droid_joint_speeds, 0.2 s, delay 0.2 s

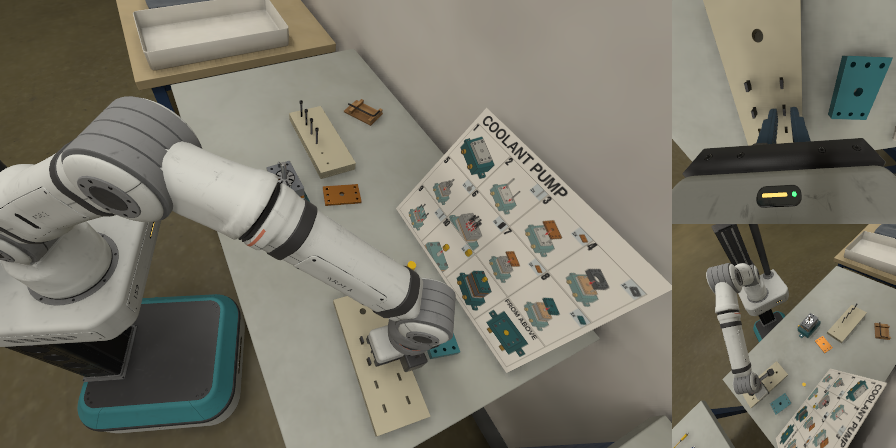R joints 19 48 75 0 57 58, 679 -214 39, 0 0 -100, 98 22 0, 18. Torso joints 485. Base. Camera 526 -362 693, 9 56 -83, 100 -8 5

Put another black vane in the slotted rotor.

[0.00, 0.00, -0.01, 0.00, 0.01, 0.00, 0.84, 0.000, 0.000, 0.000, 0.00]
